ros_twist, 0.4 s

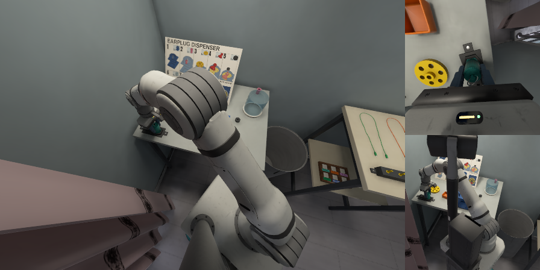R 108 617 50, 0 0 -100, -97 -24 0, 36. Camera -26 191 656, 37 30 -88, 63 -78 0

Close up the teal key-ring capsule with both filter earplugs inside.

twist: {linear: {x: -0.001, y: 0.002, z: 0.002}, angular: {x: 0.01, y: 0.01, z: -0.21}}
gripper: {position: 0.051}
